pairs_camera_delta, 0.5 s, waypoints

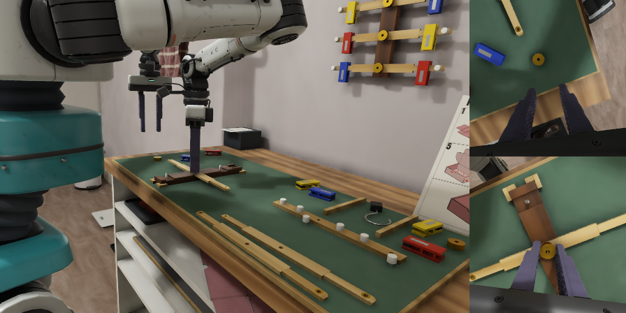R -107 26 875, -4 97 23, -10 -24 97, 25. L -274 -93 1061, -5 97 24, -92 5 -38, 38. Base. Camera 279, 4 -97 -23

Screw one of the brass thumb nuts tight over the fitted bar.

R: position x=+0 y=-1 z=+0 rotation rx=-3.1 ry=+61.7 rz=+14.9 grip=-25 | L: position x=+0 y=+0 z=+0 rotation rx=+0.1 ry=-0.7 rz=-0.3 | base forward=-1 left=+0 turn_left=+0.0
